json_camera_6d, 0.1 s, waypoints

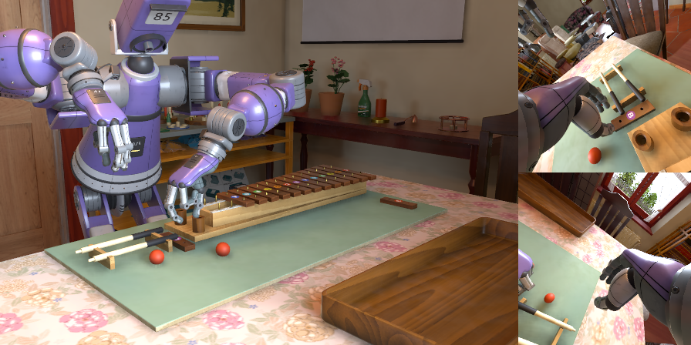R -275 -21 986, -1 97 23, 67 18 -72, 36, tips 15 21 125, 23 73 126, 6 73 125, -10 40 66. L -161 93 1167, 0 97 24, 75 -16 64, 32, tips 15 -24 124, 24 -70 125, 7 -70 125, -10 -40 66. Base. Camera 448, 0 -97 -23
{"right": {"position": [-0.275, -0.021, 0.986], "rotation": [0.745, -0.150, 0.650, 0.667, 0.175, -0.724], "gripper": 0.036, "thumb": [0.015, 0.021, 0.125], "index": [0.023, 0.073, 0.126], "middle": [0.006, 0.073, 0.125], "ring": [-0.010, 0.040, 0.066]}, "left": {"position": [-0.161, 0.093, 1.167], "rotation": [-0.663, -0.176, 0.727, 0.748, -0.156, 0.645], "gripper": 0.032, "thumb": [0.015, -0.024, 0.124], "index": [0.024, -0.070, 0.125], "middle": [0.007, -0.070, 0.125], "ring": [-0.010, -0.040, 0.066]}, "base": [0.000, 0.000, 0.000]}

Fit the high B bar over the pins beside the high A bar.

{"right": {"position": [-0.274, -0.022, 0.986], "rotation": [0.738, -0.150, 0.658, 0.675, 0.174, -0.717], "gripper": 0.037, "thumb": [0.015, 0.022, 0.125], "index": [0.023, 0.073, 0.126], "middle": [0.006, 0.073, 0.125], "ring": [-0.010, 0.040, 0.066]}, "left": {"position": [-0.162, 0.102, 1.168], "rotation": [-0.664, -0.171, 0.728, 0.748, -0.151, 0.647], "gripper": 0.032, "thumb": [0.014, -0.024, 0.124], "index": [0.023, -0.070, 0.125], "middle": [0.007, -0.070, 0.125], "ring": [-0.010, -0.040, 0.066]}, "base": [0.000, 0.000, 0.000]}
